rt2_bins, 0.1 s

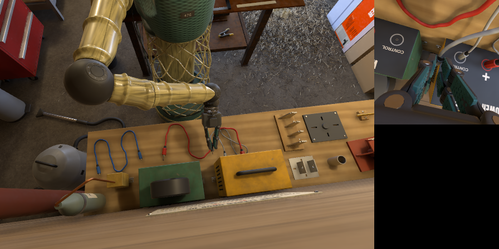R 709 -13 117, 82 -14 -56, 17 99 0, 13. Camera 890 -181 974, -33 9 -94, 25 97 0

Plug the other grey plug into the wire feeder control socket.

0 126 109 127 128 128 131 254
